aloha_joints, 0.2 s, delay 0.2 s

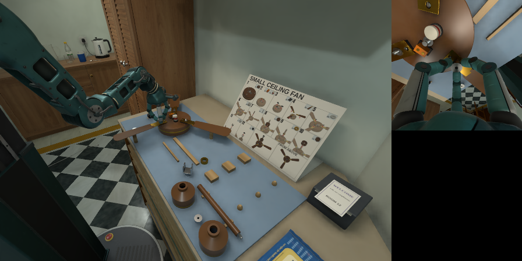R joints -65 16 86 -15 -65 -156, 300 402 93, 0 0 -100, -73 -68 0, 22, tips 0 -19 153, 17 10 153, -17 10 152. Torso joints 838. Base. Camera 441 -378 566, 3 81 -58, 100 -6 -2
[-1.127, 0.279, 1.499, -0.267, -1.127, -2.728, 0.15, 0.000, -0.019, 0.153, 0.017, 0.010, 0.153, -0.017, 0.010, 0.152, 0.838, 0.000, 0.000, 0.000]

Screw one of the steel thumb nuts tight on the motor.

[-1.218, 0.414, 1.284, -0.664, -1.487, -1.871, 0.02, 0.000, 0.000, 0.142, -0.007, -0.004, 0.138, 0.006, -0.003, 0.138, 0.838, 0.000, 0.000, 0.000]
